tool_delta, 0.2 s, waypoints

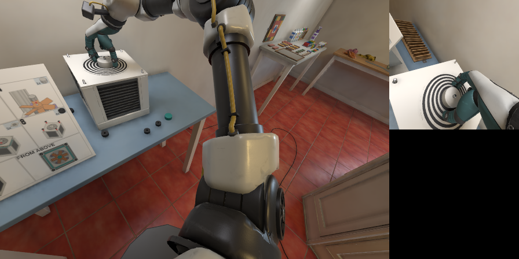R -278 287 554, 4 100 -1, -94 4 34, 66, tips 16 6 124, 24 86 125, 6 86 125, -10 40 66, -22 39 60. Base. Head -64 42. Camera 511, 13 72 68, 98 -18 0

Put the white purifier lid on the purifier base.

R500501497500500500498t499502500i500499500m500499500r500500500l500500499 B500500500 E501500
